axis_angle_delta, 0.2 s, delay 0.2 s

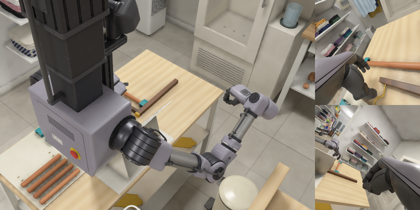R 602 -248 1143, 17 47 -86, 29 81 50, 0, tips 15 41 124, 21 51 125, 5 49 125, -12 41 60, -27 39 55. L 497 354 880, 1 3 -100, -71 -70 -3, 58, tips 14 -11 125, 24 -83 125, 5 -84 126, -11 -40 66, -27 -37 59. Base. Camera -467 -627 2231, 56 40 -73, 62 -78 5

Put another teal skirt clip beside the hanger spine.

right position: 0.0 0.0 0.0; gripper: 0.0; thumb: 0.1 0.3 -0.1; index: 0.0 -0.2 -0.1; middle: 0.0 -0.1 0.0; ring: 0.0 0.0 0.0; little: 0.0 0.0 0.0
left position: -2.0 2.0 0.0; rotation: 0.02 -0.06 1.00 7.5; gripper: 5.8; thumb: 0.0 0.0 0.0; index: 0.0 0.1 0.0; middle: 0.0 0.0 0.0; ring: 0.0 0.0 0.0; little: 0.0 0.0 0.0
